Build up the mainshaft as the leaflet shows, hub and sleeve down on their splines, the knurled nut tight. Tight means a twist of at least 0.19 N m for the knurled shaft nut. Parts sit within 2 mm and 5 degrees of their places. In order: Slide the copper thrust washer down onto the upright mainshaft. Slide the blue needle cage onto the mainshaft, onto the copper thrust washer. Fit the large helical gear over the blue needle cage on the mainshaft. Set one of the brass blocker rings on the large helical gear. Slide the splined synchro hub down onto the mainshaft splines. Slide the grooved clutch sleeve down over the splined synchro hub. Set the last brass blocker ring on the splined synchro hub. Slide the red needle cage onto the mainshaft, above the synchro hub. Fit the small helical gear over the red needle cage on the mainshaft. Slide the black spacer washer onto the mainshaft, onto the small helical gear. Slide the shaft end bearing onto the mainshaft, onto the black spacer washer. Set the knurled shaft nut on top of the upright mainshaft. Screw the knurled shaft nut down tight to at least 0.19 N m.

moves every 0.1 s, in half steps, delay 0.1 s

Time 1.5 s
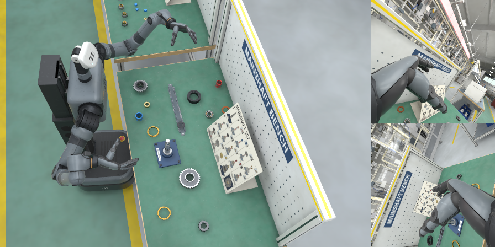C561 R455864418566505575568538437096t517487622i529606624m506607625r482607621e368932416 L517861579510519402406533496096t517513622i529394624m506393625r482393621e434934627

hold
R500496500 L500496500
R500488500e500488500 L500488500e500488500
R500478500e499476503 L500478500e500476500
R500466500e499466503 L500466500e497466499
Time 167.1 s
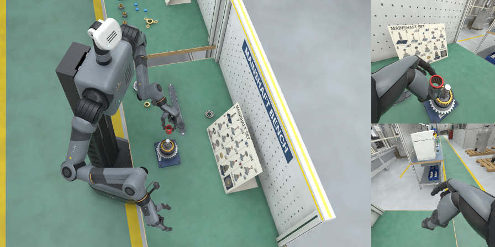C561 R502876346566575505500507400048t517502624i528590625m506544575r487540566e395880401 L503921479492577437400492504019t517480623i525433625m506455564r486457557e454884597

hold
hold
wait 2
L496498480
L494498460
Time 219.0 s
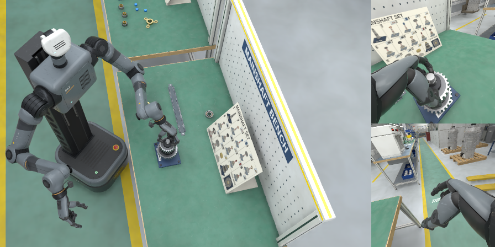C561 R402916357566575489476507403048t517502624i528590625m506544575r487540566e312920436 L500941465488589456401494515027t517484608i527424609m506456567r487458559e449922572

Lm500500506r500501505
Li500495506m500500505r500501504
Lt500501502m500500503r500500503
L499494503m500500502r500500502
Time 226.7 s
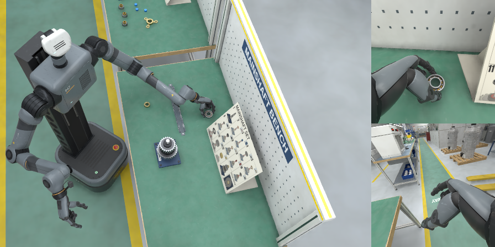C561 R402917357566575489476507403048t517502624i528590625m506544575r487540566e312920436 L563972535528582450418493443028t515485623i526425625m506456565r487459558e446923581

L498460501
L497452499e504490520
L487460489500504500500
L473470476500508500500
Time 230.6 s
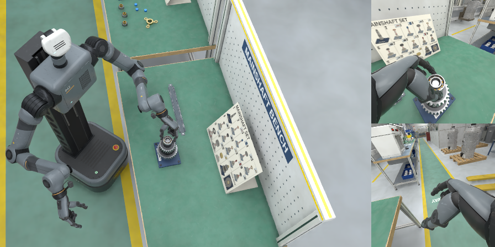C561 R402916357566575489476507403048t517502624i528590625m506544575r487540566e312920436 L501932467484582445402492516029t518486624i526425625m506455563r486457557e449922576

L500518500
L499518503
L498510501
hold
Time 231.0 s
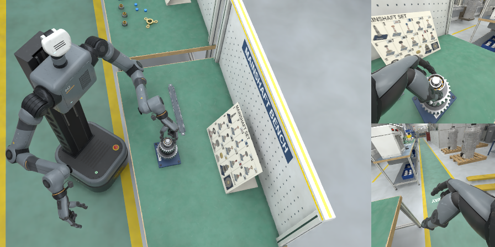C561 R402916357566575489476507403048t517502624i528590625m506544575r487540566e312920436 L501936467484582445402492516029t519485624i526424625m506455563r486457557e447923577

hold
L500500500t503485498i499514497
Lt501495500i500505500
Lt500501500i500499500
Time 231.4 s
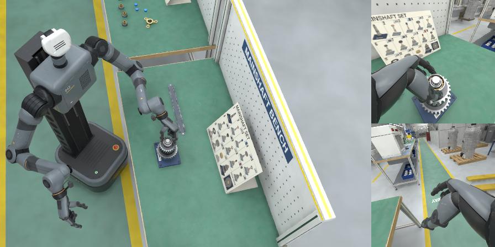C561 R402916357566575489476507403048t517502624i528590625m506544575r487540566e312920436 L501936467484582445402492516029t519485624i526424625m506455563r486457557e447923577

Lt500501500i500499500
Lt500502500i500499500
Lt500502500i500498500
Lt500505500i501494500m500500502r500501501
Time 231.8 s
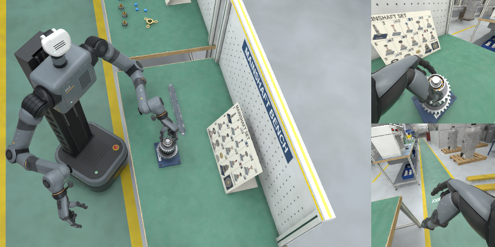C561 R402916357566575489476507403048t517502624i528590625m506544575r487540566e312920436 L501936467484582445402492516033t518488624i526422625m506455563r486457557e447923577

Lt499506500i501492500m500500506r500501505
Lt499504500m500502507r500503507
Li500498500m500501507r500502507
L501498502m500500506
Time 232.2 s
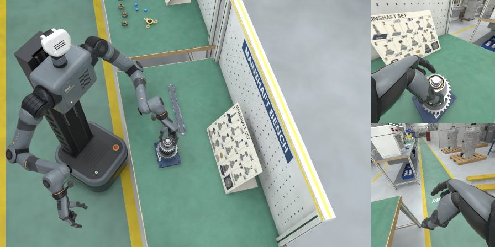C561 R402916357566575489476507403048t517502624i528590625m506544575r487540566e312920436 L501936467484582445402492516041t518493624i527414625m506457569r487460563e447923577

L500488504t499500500r500500503
L501476506e512490505
L502466508m500500501
L503462514
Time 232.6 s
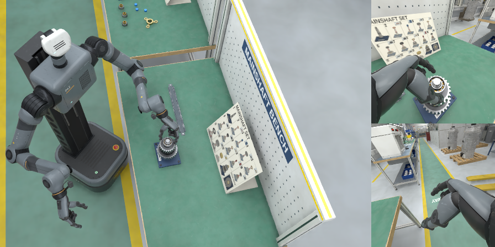C561 R402916357566575489476507403048t517502624i528590625m506544575r487540566e312920436 L502933468484582445402492516042t517494624i527414625m506456574r487460566e448922577

L510468531
L515476544
L513488541
L507494530
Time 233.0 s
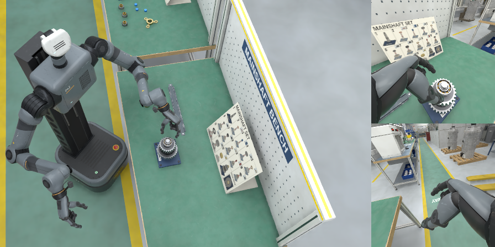C561 R402916357566575489476507403048t517502624i528590625m506544575r487540566e312920436 L504926475484582445402492516042t517494624i527414625m506456575r487460567e449920581

L504500516
L502500504
hold
hold
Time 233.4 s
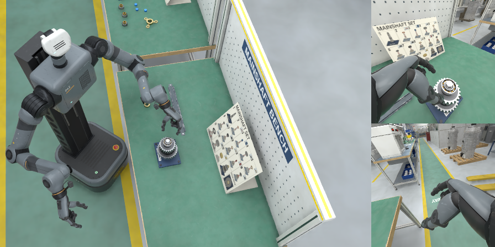C561 R402916357566575489476507403048t517502624i528590625m506544575r487540566e312920436 L504926478484582445402492516042t517494624i527414625m506456575r487460567e449920584

R500498500
R500490500e500490500 L500490500e501488502
R500474500e500474500 L500474500e501472502
R500460500e500462500 L498458501e502460499
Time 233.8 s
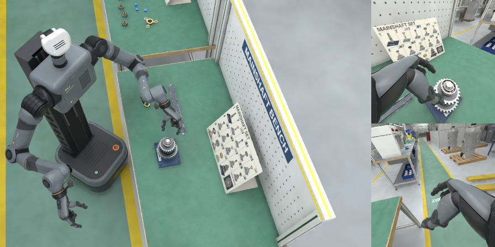C561 R402915357566575489476507403048t517502624i528590625m506544575r487540566e312920436 L505925478484582445402492516042t517494624i527414625m506456575r487460567e449919584

R498450501e501458497 L498450501e504456498
R498450501e501458497 L500450500e504456498
R500454500e501458497 L500456500e502458499
R500460500e500460500 L500462500e500460500
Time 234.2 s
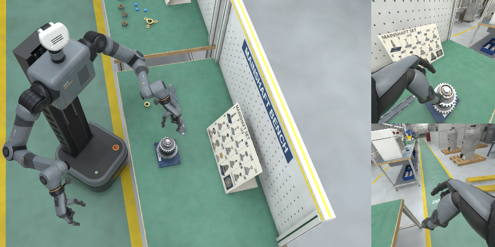C561 R402904357566575489476507403048t517502624i528590625m506544575r487540566e312911435 L504914478484582445402492516042t517494624i527414625m506456575r487460567e450910584

R500466500e499462503 L500466500e498462501
R500476500e498464505 L501476502e495466503
hold
hold
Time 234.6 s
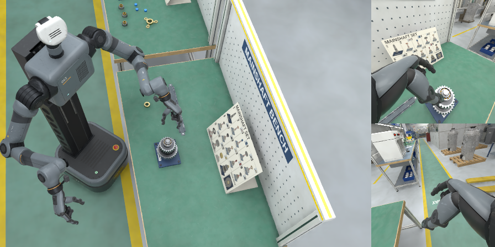C561 R402898357566575489476507403048t517502624i528590625m506544575r487540566e312902436 L504908478484582445402492516042t517494624i527414625m506456575r487460567e449902584

hold
hold
hold
L508496518t500499500i500504500
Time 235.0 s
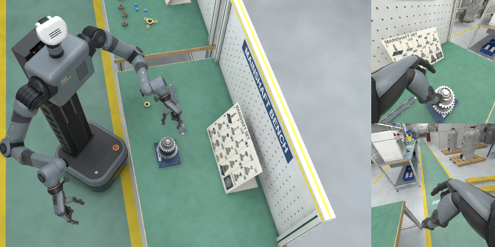C561 R402898356566575489476507403048t517502624i528590625m506544575r487540566e312902436 L505908478484582445402492516042t517494624i527414625m506456575r487460567e449901584

L518496538t500498500
L526496563502502499500
R501498502 L530498584502504499500t500498500
L525498596502504499500t500498500
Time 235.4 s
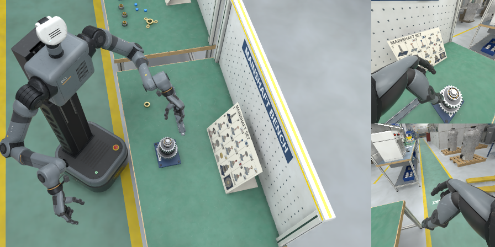C561 R402898356566575489476507403048t517502624i528590625m506544575r487540566e312902436 L509907488484583446402492517038t517492624i527418625m506456575r487460567e448900590

L516502601502506499500
L506506602502506499500t500500499i500503500
L496512600502506499500t500493499i499510499m500500498r500500498
L485520597504506498500t499500500i500501500m500500501r500500501
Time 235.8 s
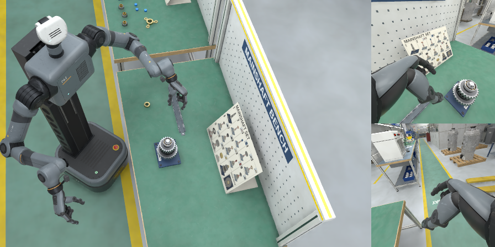C561 R402898357566575489476507403048t517502624i528590625m506544575r487540566e312902436 L511908510483583447402493521035t517490623i527420625m506456575r487460567e441897606

L476528593504506498500t500501500i501496500m500500501r500500501
L469536590504506498500t500502500r500500501
L462542585502506499500
L457550576503506501500
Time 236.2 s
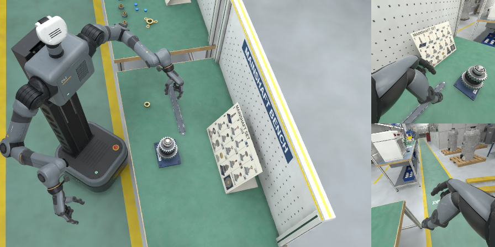C561 R402898357566575489476507403048t517502624i528590625m506544575r487540566e312902436 L505915531482585450403494525035t517489623i527419625m506456575r487460567e426894620

L453556569503504501500
L450562562502504499500e421484530
L447566557502504499500
L446572550503504501500
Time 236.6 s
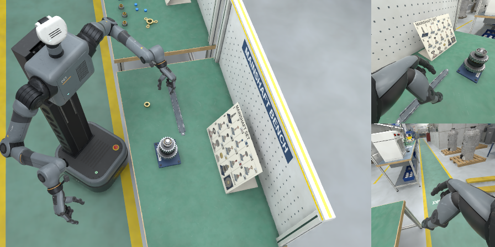C561 R402898357566575489476507403048t517502624i528590625m506544575r487540566e312902436 L495928546481585452404495528035t517489623i527418625m506456575r487460567e408891628

L446576543503504501500
L445580537502504499500
L444580531
L447578524
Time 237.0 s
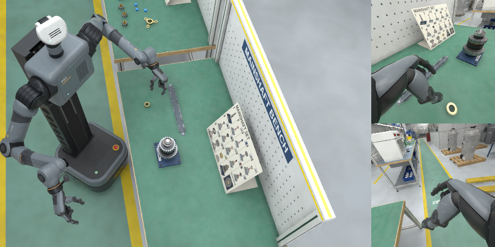C561 R402898357566575489476507403048t517502624i528590625m506544575r487540566e312902436 L482945555480586453405495531035t517489623i527418625m506456575r487460567e393888630

L452572521
L465554515500502500500
L477538508
L490520503
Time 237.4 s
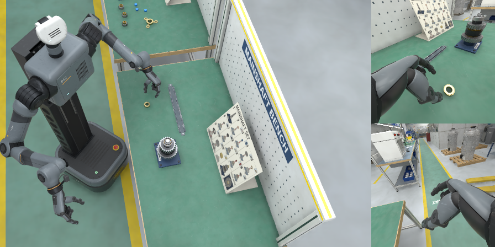C561 R402898357566575489476507403048t517502624i528590625m506544575r487540566e312902436 L473959559480586454405495532035t517489623i527418625m506456575r487460567e385888629

hold
hold
hold
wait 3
L489506483
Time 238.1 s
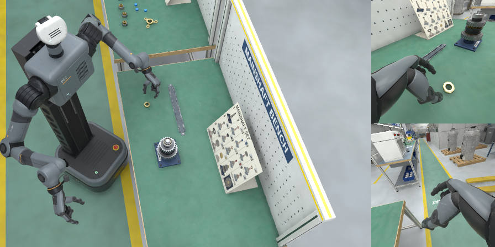C561 R402898357566575489476507403048t517502624i528590625m506544575r487540566e312902436 L472961559479586454405495532035t517489623i527418625m506456575r487460567e384888629

L479516466
L478530460
L479542461
L487544475
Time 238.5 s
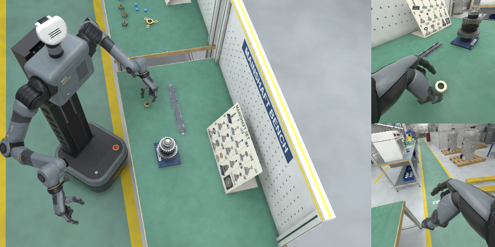C561 R402898357566575489476507403048t517502624i528590625m506544575r487540566e312902436 L468966552479586454405494532035t517489623i527418625m506456575r487460567e382892625

L494540494
L500530500
L500522500
hold
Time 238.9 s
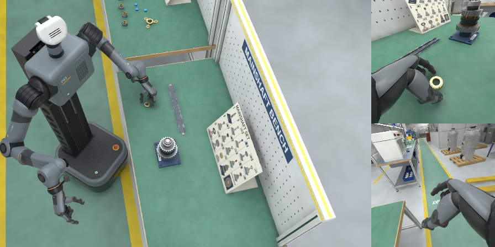C561 R402898357566575489476507403048t517502624i528590625m506544575r487540566e312902436 L467973550479586454405495532035t517489623i527418625m506456575r487460567e382896622

hold
Lt500496500i500503500
Lt500493500i500505500
Lt500494500
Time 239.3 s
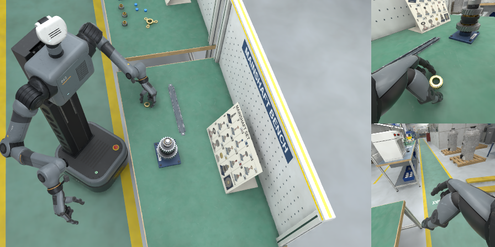C561 R402898357566575489476507403048t517502624i528590625m506544575r487540566e312902436 L467974550479586454405494532034t517489623i527420625m506456575r487460567e382897621

Li499505500
Lt499496500i499505500
Li500505500
Lt499496500i500505500
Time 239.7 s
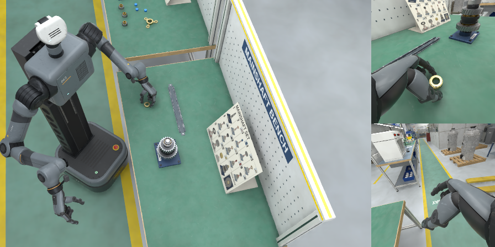C561 R402898357566575489476507403048t517502624i528590625m506544575r487540566e312902436 L467974550479586454405494532028t518486623i526426625m506456575r487460567e382897621

Lt499495500i500505500
Li500505500
Lt499495500i500505500
Lt499495500i500505500
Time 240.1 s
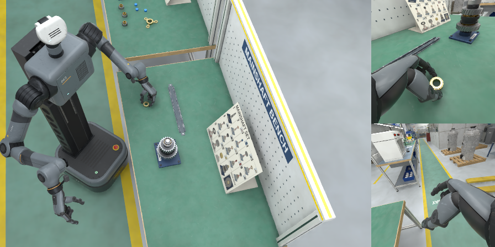C561 R402898357566575489476507403048t517502624i528590625m506544575r487540566e312902436 L467974550479586454405494532024t518484624i525431625m506456575r487460567e382897621

Lt499499500i500501500
Lt499492499i499506498m500500499r500500499
Lt500485497i499513496m500500497r500500497
Lt501479496i499517494
Lm500500497r500500497
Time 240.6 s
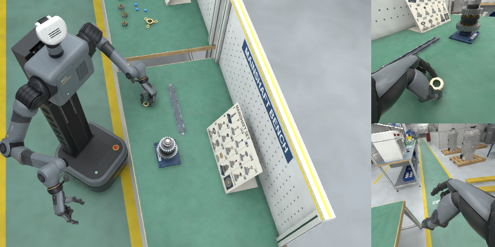C561 R402898357566575489476507403048t517502624i528590625m506544575r487540566e312902436 L467974550479586454405494532021t518483624i525434625m506456574r487460566e382897621

Lt501480496i499517494m500500497r500500497
L501494502i499517495m500500497r500500497
L501484502m500500497r500500497
L502474499t502483497i499514496m500500497r500500497
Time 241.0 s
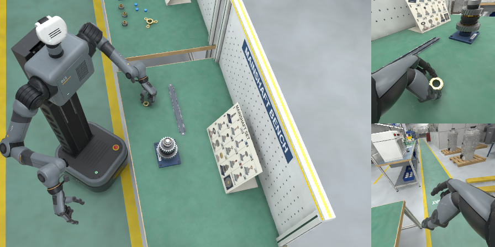C561 R402898357566575489476507403048t517502624i528590625m506544575r487540566e312902436 L467973550479586454405494532020t516482623i525434625m506456569r487460561e382896621

L500468500t503489499i499510498m500500497
L502458499t503490499i499509498m500500497r500499498
L508448498t503488499i499511497m500500497r500499498
L527442495t503486498i499514496
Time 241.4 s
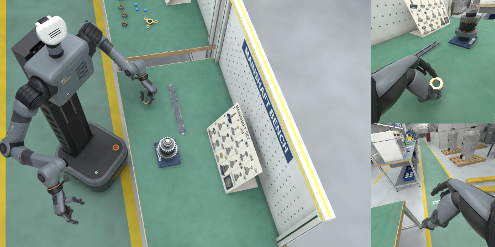C561 R402898357566575489476507403048t517502624i528590625m506544575r487540566e312902436 L468965550480586454405495532020t516482624i525433625m506456566r487459558e381894623

L545442491500502500500t503484497i499515495m500499498r500499499
L558438484t503483497i498517494
L564436479500502500500t503481496i498519493r500498499
L566436471500504500500
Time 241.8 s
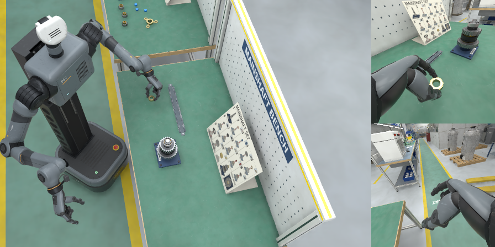C561 R402898357566575489476507403048t517502624i528590625m506544575r487540566e312902436 L478952547479586454406495533020t516481624i525434625m506455563r487458557e387894625

L566438466500504500500t504481496
L565442460500504500500i498518494
L565446453500504500500
L561450446500504500500
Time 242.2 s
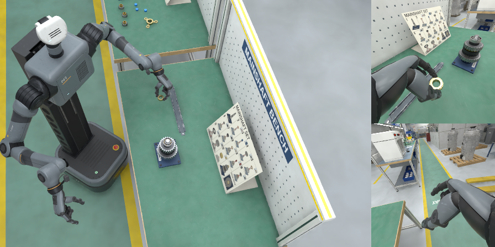C561 R402898357566575489476507403048t517502624i528590625m506544575r487540566e312902436 L492938539478586455407495536020t516482624i525434625m506455563r486457556e404896624

L558454436500504500500
L553462430500506500500
L548468426499506498500
L543474420499504498500
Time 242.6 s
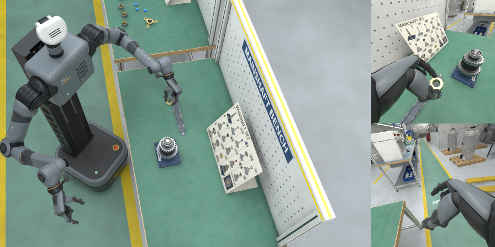C561 R402898357566575489476507403048t517502624i528590625m506544575r487540566e312902436 L505929525475586456408494539020t516481624i525434625m506455563r486457556e423899616

L535480415502504499500
L525484409500506500500
L515490407499506498500
L507494405499504498500
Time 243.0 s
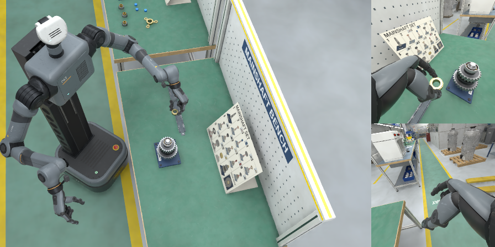C561 R402898357566575489476507403048t517502624i528590625m506544575r487540566e312902436 L512925506473586457410494543020t517481624i525434625m506455563r486457556e439900603

L496498406499504498500
L487500409
L481502415500502500500t505480496
L481502435500502500500
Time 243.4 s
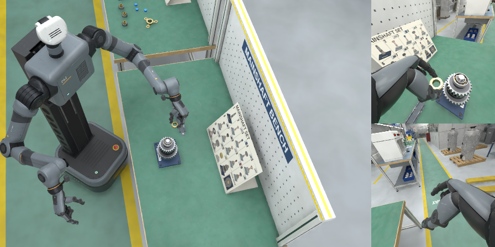C561 R402898357566575489476507403048t517502624i528590625m506544575r487540566e312902436 L511925485473586458411494546020t517481624i525434625m506455563r486457556e446902589

L484502459
L492502482
hold
hold
